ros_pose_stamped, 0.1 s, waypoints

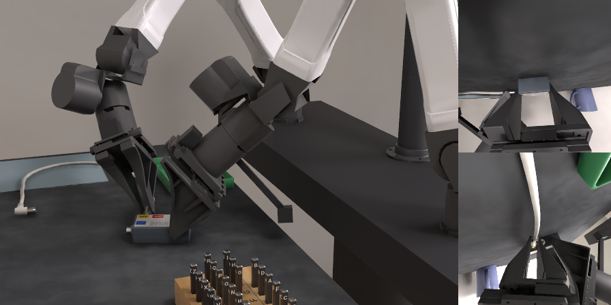R 409 -5 19, -6 71 -70, -88 29 37, 12. L 380 77 20, 72 -22 -66, 30 95 1, 50. Camera 601 995 413, -29 -91 -29, -95 31 -1
right_pose: {position: {x: 0.4091, y: -0.0048, z: 0.0194}, orientation: {x: -0.487, y: 0.784, z: 0.344, w: 0.174}}
right_gripper: {position: 0.0116}
left_pose: {position: {x: 0.3803, y: 0.0772, z: 0.0203}, orientation: {x: 0.141, y: 0.900, z: -0.060, w: 0.409}}
left_gripper: {position: 0.0495}

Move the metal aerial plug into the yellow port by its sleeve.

right_pose: {position: {x: 0.4092, y: -0.0044, z: 0.0194}, orientation: {x: -0.488, y: 0.781, z: 0.346, w: 0.178}}
right_gripper: {position: 0.0015}
left_pose: {position: {x: 0.3800, y: 0.0772, z: 0.0204}, orientation: {x: 0.145, y: 0.899, z: -0.061, w: 0.408}}
left_gripper: {position: 0.0395}
